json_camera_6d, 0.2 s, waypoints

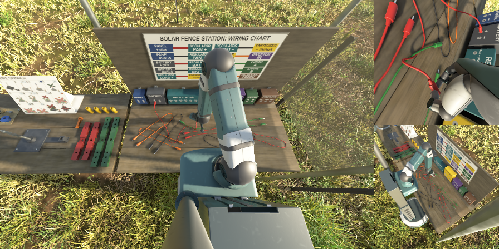R 88 -50 957, 46 2 89, -86 -24 45, 2, tips 18 35 107, 18 59 108, 7 45 63. Base. Head 0 64. Camera 899, 0 -44 -90
{"arm": {"position": [0.088, -0.050, 0.957], "rotation": [-0.220, 0.971, 0.096, -0.859, -0.239, 0.453], "gripper": 0.002, "thumb": [0.018, 0.035, 0.107], "index": [0.018, 0.059, 0.108], "middle": [0.007, 0.045, 0.063]}, "base": [0.000, 0.000, 0.000], "head": [0.001, 1.116]}

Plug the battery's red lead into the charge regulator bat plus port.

{"arm": {"position": [0.024, -0.074, 0.966], "rotation": [0.011, 0.997, 0.076, -0.904, -0.022, 0.426], "gripper": 0.000, "thumb": [0.021, 0.058, 0.091], "index": [0.024, 0.037, 0.091], "middle": [0.006, 0.045, 0.063]}, "base": [0.000, 0.000, 0.000], "head": [0.001, 1.116]}
